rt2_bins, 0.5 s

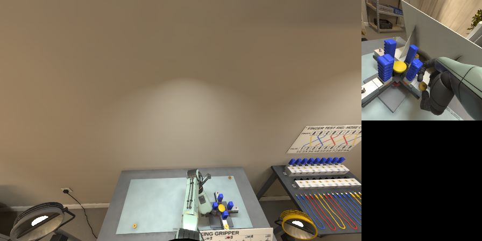R 461 -140 108, 6 -16 -99, -94 -34 0, 6, tips 8 38 128, 37 71 130, 8 54 83, -14 50 75. Base. Camera 117 6 1071, 80 5 -60, 7 -100 0

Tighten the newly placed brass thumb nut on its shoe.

0 128 128 128 128 128 128 255 134 133 128 124 123 126 128 128 128 128 128 128 128 128 128
